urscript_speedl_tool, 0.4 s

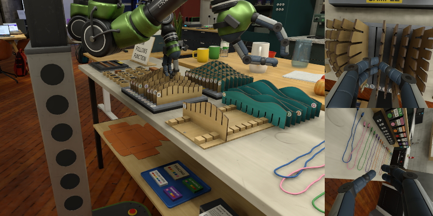R 245 94 552, 74 59 -32, 54 -81 -23, 12, tips 0 -15 145, 12 14 147, -12 14 147. L 35 276 1113, -5 99 16, 50 16 -85, 0, tips 0 8 144, 12 -7 146, -12 -7 146. Base. Camera 381, 0 36 93, 100 1 0

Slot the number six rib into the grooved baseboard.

speedl(in_tool([0.000, 0.000, -0.001, 0.00, 0.00, 0.00]), a=5) # right
rq_move(230) # right
set_thumb([0.000, 0.000, 0.000]) # right
set_index([0.000, 0.000, 0.000]) # right
set_middle([0.000, 0.000, 0.000]) # right
speedl(in_tool([-0.008, 0.002, 0.015, -0.01, 0.04, -0.01]), a=5) # left
rq_move(255) # left
set_thumb([0.000, 0.000, 0.000]) # left
set_index([0.000, 0.003, -0.003]) # left
set_middle([0.000, 0.000, 0.000]) # left
set_base([0.000, 0.000, 0.000])
